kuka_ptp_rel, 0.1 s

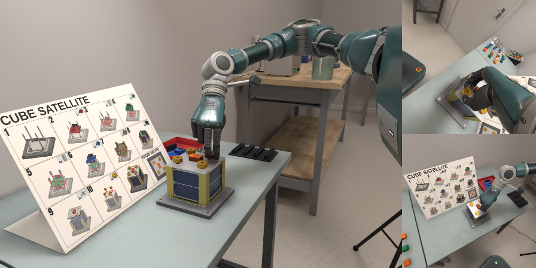R joints 105 59 -114 111 124 -52 -57, 446 -121 123, 1 1 -100, -4 100 1, 17, tips 15 32 124, 24 64 125, 6 64 125, -10 43 56, -22 42 51. Torso joints 631. Base. Camera 269 620 420, 26 -91 -31, -96 -27 -1

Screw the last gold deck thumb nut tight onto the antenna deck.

PTP_REL {A1 -1.62, A2 -2.99, A3 1.82, A4 -3.97, A5 2.88, A6 -7.28, A7 -10.08}
GRIP(19.4)
SET_thumb({thumb_x 0.0, thumb_y -1.1, thumb_z 0.1})
SET_middle({middle_x 0.0, middle_y 1.6, middle_z 1.3})
